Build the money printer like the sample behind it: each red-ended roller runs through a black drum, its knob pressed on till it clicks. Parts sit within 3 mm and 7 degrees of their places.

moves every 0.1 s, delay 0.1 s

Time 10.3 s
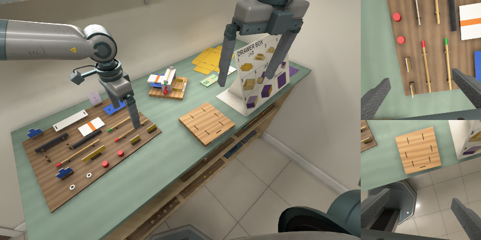C549 R543565343500600500597500525128e624514325 L450613352500600500429500571128e381526306

hold
R501496504501504500500
R502495511502509499500
R503507520503516499500
R505524527504522498500
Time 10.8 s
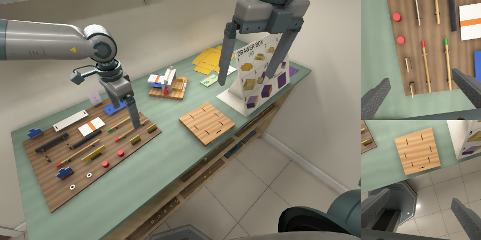C549 R543565345500600501598500522128e624514325 L450613352500600500429500571128e381526306

R506543533505526498500
R507555536505528498472e500521510
R507561537506528498500e499522511
R508563537506529498500e496524513
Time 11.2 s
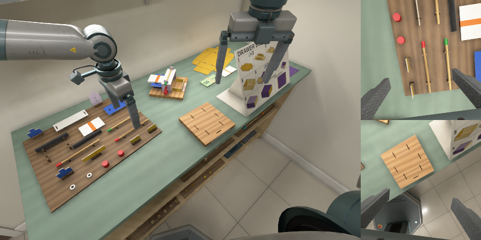C549 R545575354503600504600497496120e624518328 L450613352500600500429500571128e381526306

R508564536506529498500e494524514
R508565536506529498500
R508565537506528498500
R508565537506528498500
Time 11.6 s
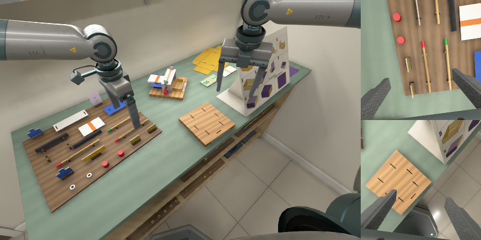C549 R547596366507599508593496464100e622525331 L450613352500600500429500571128e381526306

R508565537507529498500
R507564536507529498500e482527519
R507560533506527498500e481524518
R506554529505523499500
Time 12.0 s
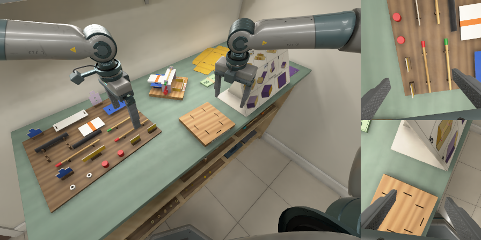C549 R550617378513599511577497437100e618534337 L450613352500600500429500571128e381526306

R504543521504517499500
R502532512
R501519505
hold
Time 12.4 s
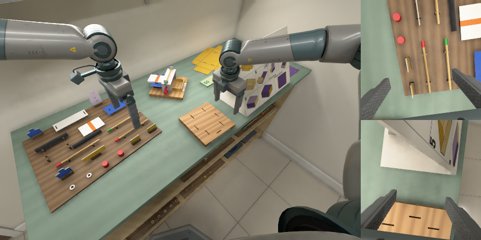C549 R552632386517598512562499421100e613541341 L450613352500600500429500571128e381526306

R500502500501501500500
hold
hold
hold
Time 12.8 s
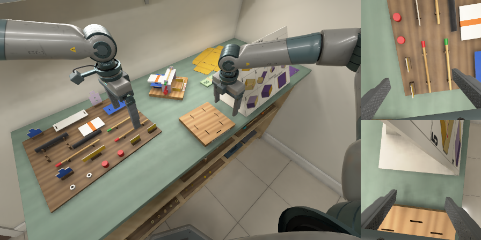C549 R552635387517598512560500420100e613542342 L450613352500600500429500571128e381526306

R499506499
R499513498
R498518497
R497517497
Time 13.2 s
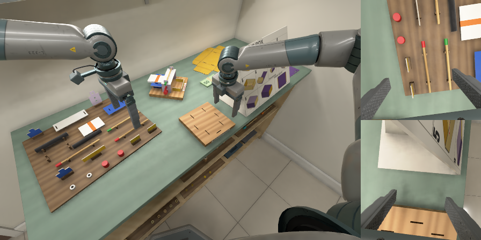C549 R552637387517598512560500420100e612543342 L450613352500600500429500571128e381526306

R495511495
R493505493
R492501488500502500500
R491499485500504500500
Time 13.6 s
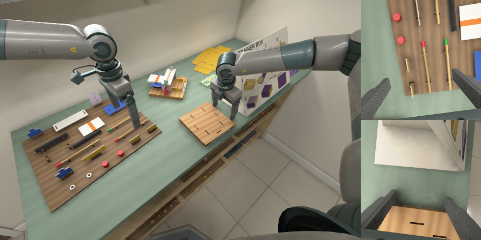C549 R550641386517598512560500420100e611545343 L450613352500600500429500571128e381526306

R491499482500507500500
R490500479500508500500
R489500478500509500500
R489500477500509500500
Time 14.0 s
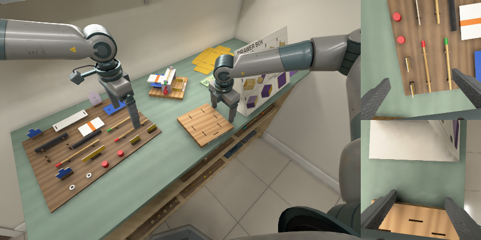C549 R548641381518598512555500416100e610545343 L450613352500600500429500571128e380526306

R488500478500509501500
R488499478500509501500
R488499479500509501500e493499504
R487500478500509500500
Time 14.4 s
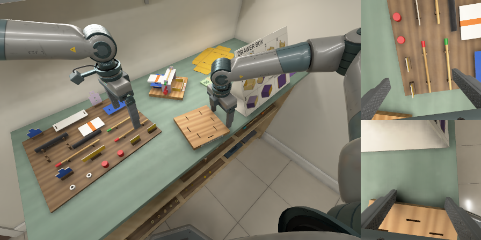C549 R545641375519598510547500412100e609546344 L450613352500600500429500571128e380526306

R486499479500510501500
R486500479500510501500
R486499480500509501500
R486499480500509500500
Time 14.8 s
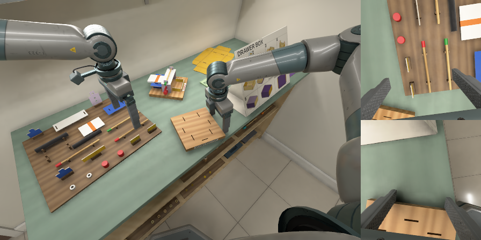C549 R542641369520598508537500407100e607546345 L450613352500600500429500571128e380526306

R484500480499509500500
R484500481500509500500
R485499482500508500500
R487499484500507501500
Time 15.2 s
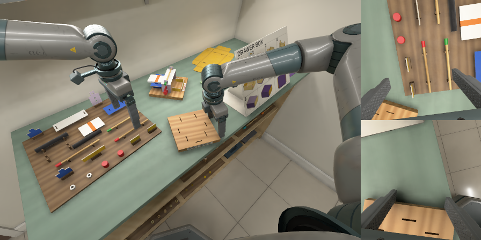C549 R538642363521598506529500404100e604546347 L450613352500600500429500571128e380526306

R490499488500505501500
hold
hold
hold
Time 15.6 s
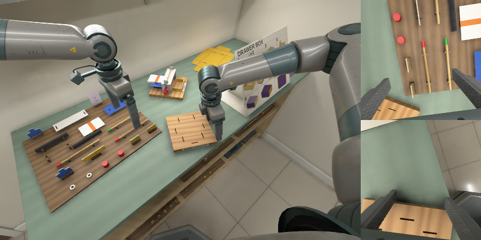C549 R536641360521598505524500403100e602547348 L450613352500600500429500571128e381526306

R498500498
hold
R497500497500502500500
R496500495500504500500
R494500493500505500500
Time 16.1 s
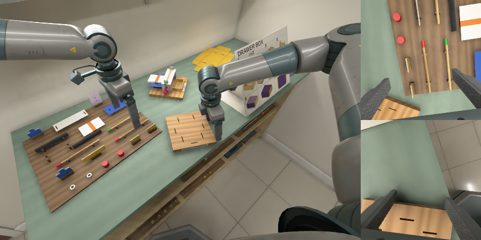C549 R536641360521598505523500403100e601547348 L450613352500600500429500571128e381526306

R493499493500506500500
R493499493500505500500
hold
hold
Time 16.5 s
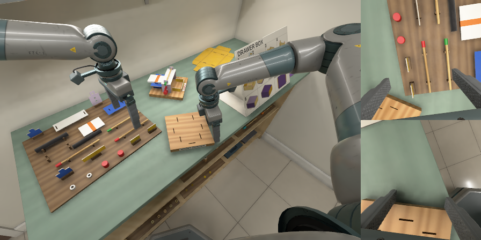C549 R534641358521598503518499402100e600547349 L450613352500600500429500571128e381526306

hold
R498499499501501501500
hold
hold
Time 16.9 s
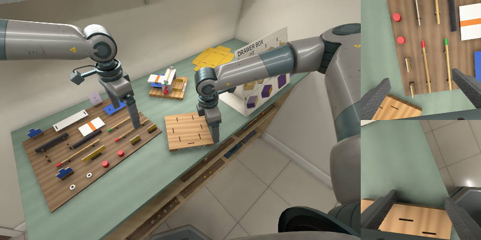C549 R534641358521598503517500401100e599547349 L450613352500600500429500571128e381526306

L504498500
L510499502
L518506504
L526515506
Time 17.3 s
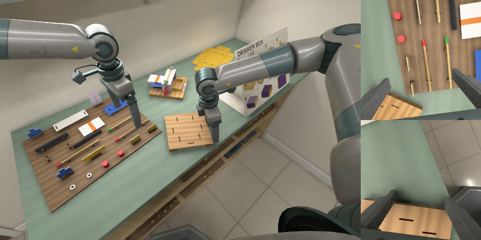C549 R534641358521598503517500401100e600547349 L451613353500600500429500571128e382526306

L533525509
L538530510500500500460
L537531510500500500460
L533529508501500500460e531518519
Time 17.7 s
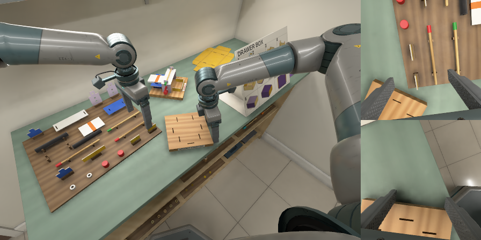C549 R534641358521598503517500401100e600547349 L462620356500600499429500571095e390530313

L522524505501500500460
L512520502501500500460
L504512500501500500471
L501506499
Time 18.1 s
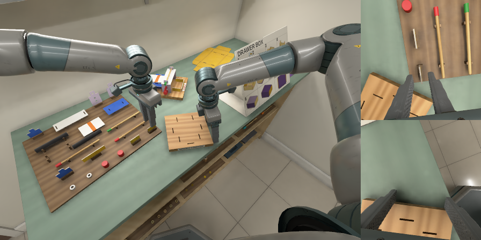C549 R533642358520598504516500401100e599547349 L469628358499600500429500571019e398535318

L500501499
hold
hold
L500507499
L500514499500500499500
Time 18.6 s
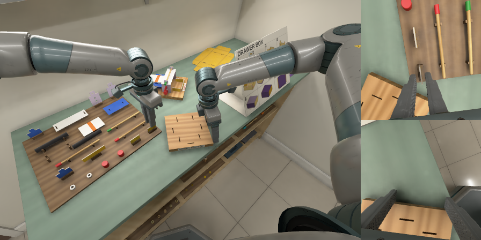C549 R534642358520598504516500401100e600547349 L469629358500600500429499571019e398536318

L500520499
L499521499
L499515499
hold
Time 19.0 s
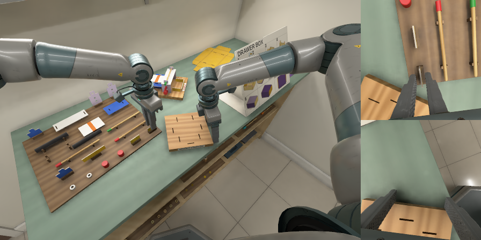C549 R534642358521598503516500401100e600547349 L469635358500600500429500571019e398540319

hold
L499499499500500500481
L499499499
hold
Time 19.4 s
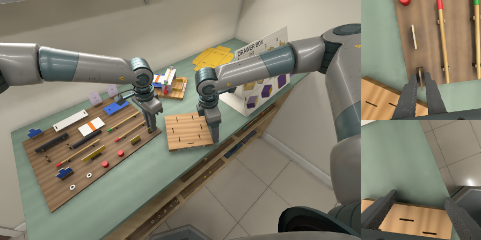C549 R534642358520598504516500401100e600547349 L469637358500600500429500571002e398541319

hold
L500499499
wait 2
R504496500 L500491499
R507490500 L500483499
R508479500 L501473499500499500500
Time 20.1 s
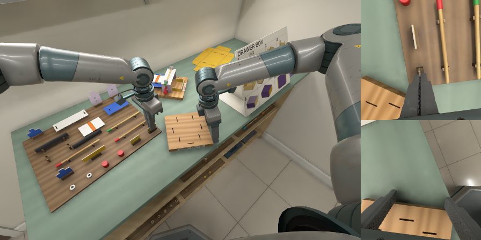C549 R534641358521598503516500401100e600547349 L469637358500600500429500571002e399541319

R507469499e507481495 L505469497500497499500
R515464498 L518472494499490498500
R526464496 L533478491499481497500e520487506
R541466494 L551486488498472495500e530491510
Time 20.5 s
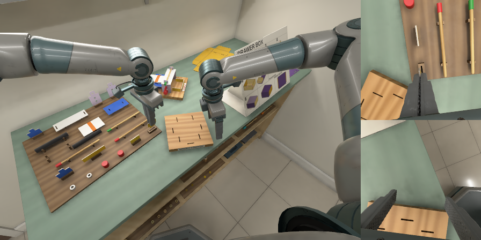C549 R537634358520598504516500401100e603542347 L471628358501600500427501568002e399536318

R551468493 L564491486498465495500
R557467493 L572494485498461493500
R559468492 L574497484498459493500
R559470492 L573501484498459493500
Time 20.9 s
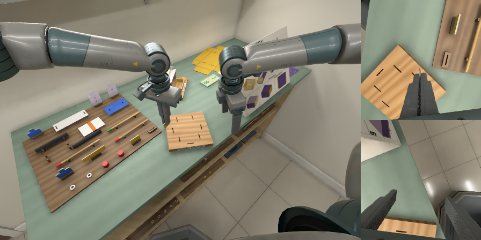C549 R551623356520598504516500401100e618538337 L489625354506600499408506540002e410533322

R559474492 L570505485498461493500
R556484493e543504456 L560511487499466494500
R551493493 L547516490499473495500e535508506
R539501494 L529520493500483496500
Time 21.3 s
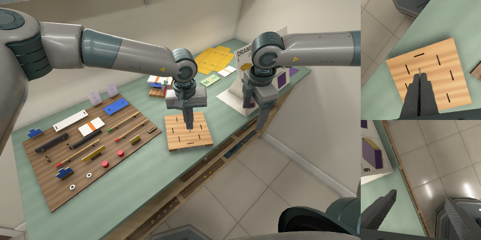C549 R570615355520598504516501401100e635538322 L511626350513599501401513498002e424534326

R528503495 L514520496500491498500
R516503497 L504515498
L500508499
hold
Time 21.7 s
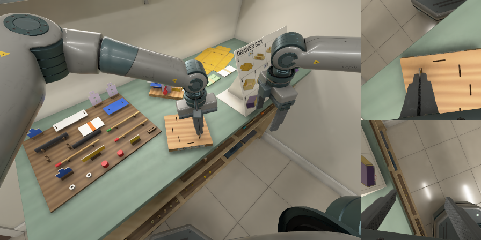C549 R580616354520598503516500401100e642540314 L518632349515599503403515483002e430537327

hold
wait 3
R498498498
hold
R498497498
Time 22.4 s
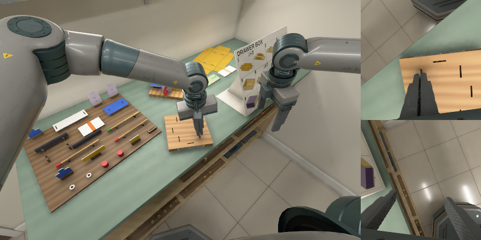C549 R581616353520598503516500401100e643540313 L519633349515599503403515483002e430538327

hold
hold
hold
hold
L499501499500500499500
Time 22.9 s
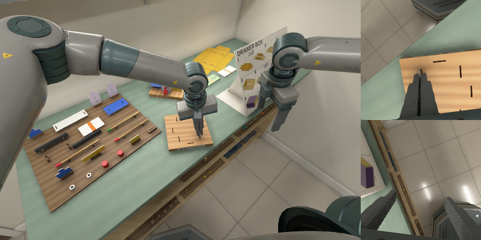C549 R581615353520598504516500401100e643540313 L519633349515599503403515483002e430537327

L499503499
L499504499
L499503499
L498501499
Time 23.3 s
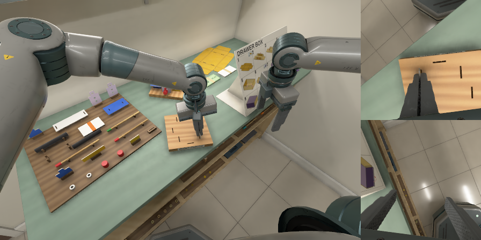C549 R581615353520598504516500401100e643540313 L519634349516599503403516483002e430538327

hold
L496501498
L496501498500501502500
L497501499499501506500
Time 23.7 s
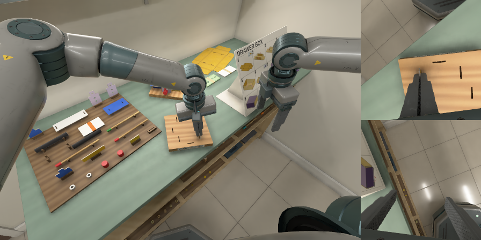C549 R581615353520598504516500401100e643540313 L518634349516599503403517483002e429539327

L499502499499500509500
L501503499498500511500
L502504499499500511500
L502504499499500509500
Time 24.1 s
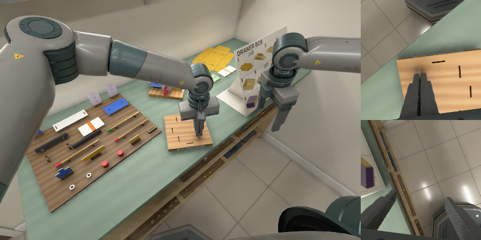C549 R581616353520598503516500401100e643540313 L518635349507600501402507483002e435538327

L501504499
L501503499
L500502499
L500501499500500500500
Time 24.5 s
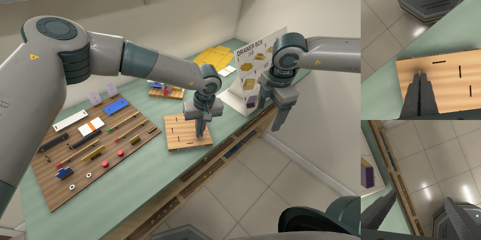C549 R581615353520598504516500401100e643540313 L518637349501600500401501483002e441538327

hold
hold
L500500499500500500511
hold
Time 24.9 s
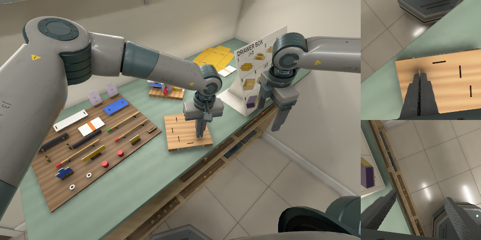C549 R581615353520598504516500401100e643540313 L519637349500600500401500483002e442538327

hold
hold
L499498499
L499493499
L499485499
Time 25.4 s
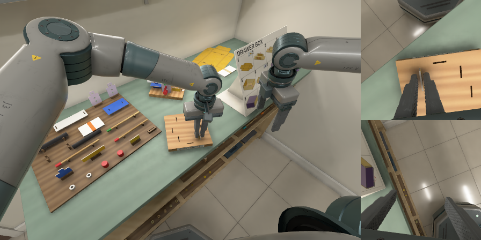C549 R581615353520598503516500401100e643540313 L519637349500600500401500483013e442538327

L490478498500504500500
L476475497500510500500
L457478495500517500500
L441482495500524500500e443485493
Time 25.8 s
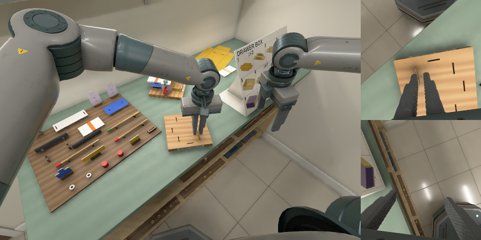C549 R581616353520598504516500401100e642540313 L515631348500600500401500489013e438535327

L432486493500528500500
L427488493500530500506
L426489492500531500500
L425489492499531501500
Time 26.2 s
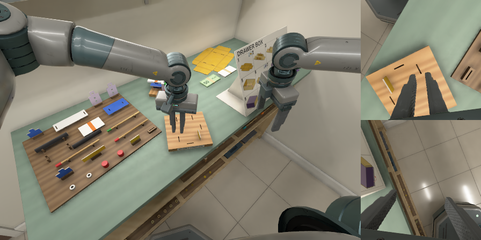C549 R581616353520598504516500401100e643540313 L494627347501600501402501519019e419531324

L425491493499531501500e434496476
L425493493499531501500e436498473
L428498493500530501500e440501472
L434504493500527501500e446506473
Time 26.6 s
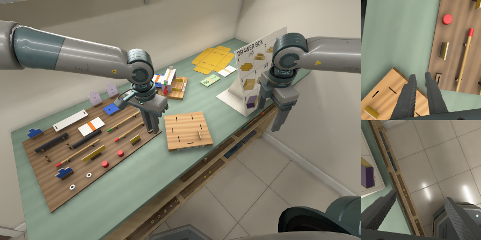C549 R581616353520598503516500401100e643540313 L471624345501600500414501551019e397529316

L448511494500521501500e460509479
L466516496500514500500
L482515498500508500500
hold
